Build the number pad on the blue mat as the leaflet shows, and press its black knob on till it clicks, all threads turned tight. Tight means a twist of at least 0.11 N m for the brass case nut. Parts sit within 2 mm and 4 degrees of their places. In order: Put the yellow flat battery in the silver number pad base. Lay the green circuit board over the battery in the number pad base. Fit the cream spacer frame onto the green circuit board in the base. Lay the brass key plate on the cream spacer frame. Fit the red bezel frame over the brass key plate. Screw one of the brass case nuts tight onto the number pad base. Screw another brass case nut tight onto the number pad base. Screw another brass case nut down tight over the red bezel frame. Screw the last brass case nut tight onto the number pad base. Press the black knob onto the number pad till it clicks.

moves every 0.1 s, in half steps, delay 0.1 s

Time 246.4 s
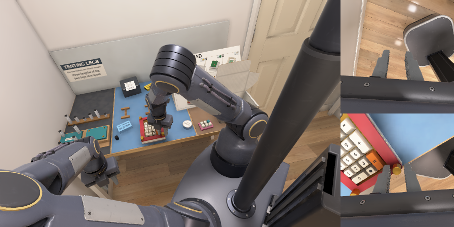C545 R473676386500600501598500479024e496557340 L429659317500600500591500541027e448548260

R501498501500376500500
R503498500500376500500
R503498500500378500500e520484553
R503500500500376500500
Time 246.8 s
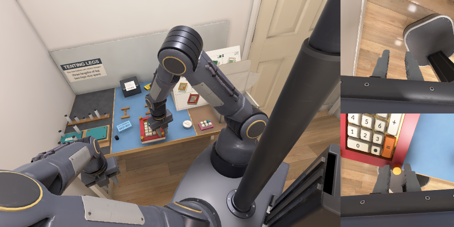C545 R473675386500600500579500561024e501552352 L429658317500600500591500541027e448549260

R501500499500376500500
R501498499499376499500
R503498500499378499500e520496547
R503498500500376500500
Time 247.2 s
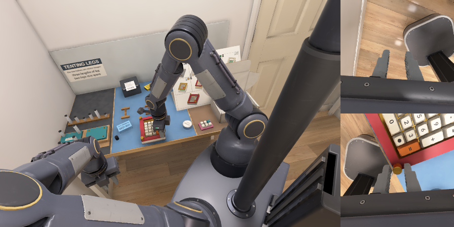C545 R473675386500600500503500600024e506549363 L429659317500600500591500541027e448548260

R503500500500378500500
R501498499500376500500
R503498500500376500500e517502544
R503498500499376501500
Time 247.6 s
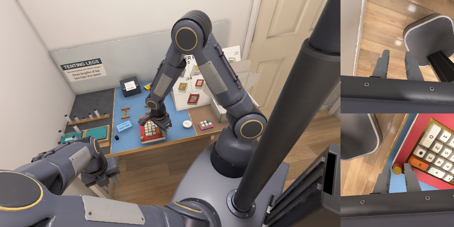C545 R473675386500600500426500567024e510549372 L429658317500600500591500541027e448549260

R503500500500376500500
R501500501500376500500
R501498499500378500500e515508539
R501498499499378501500
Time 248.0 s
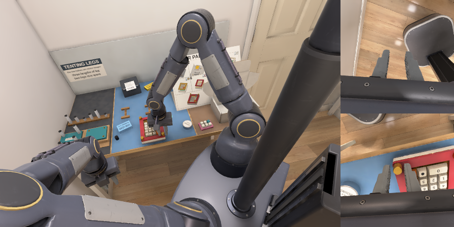C545 R473676386501600500401501485024e514550381 L429658317500600500591500541027e448548260

R501498499500378500500
R503500500500386500484
R503498500500426500500
R503498500500470500500
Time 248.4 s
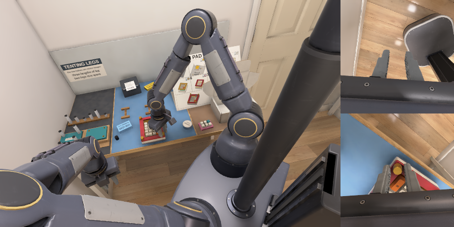C545 R473675386501600500444501417024e517552390 L429659317500600500591500541027e448548260

hold
R501500499
hold
R501500499500510500500
R501500499500550500500e491494479
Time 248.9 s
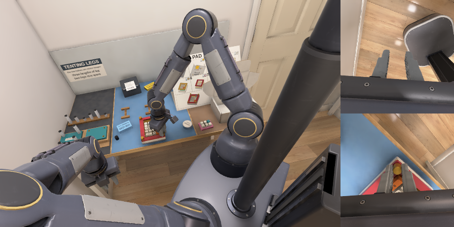C545 R473675386501600500449501414015e518552391 L429658317500600500591500541027e448548260

R501500499500594500500
R501500499500620500500
R501500499500624500500
R501500499500622500500e478490457
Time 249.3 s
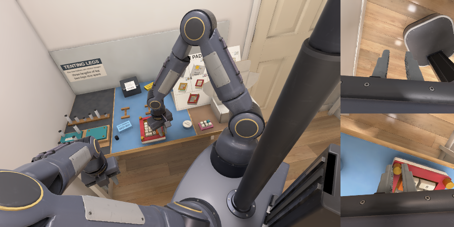C545 R473675386501600500411500454015e516551386 L429658317500600500591500541027e448549260

R501500499500622500500
R501500499500622500500
R501500499500622500500
R501500499501624499500
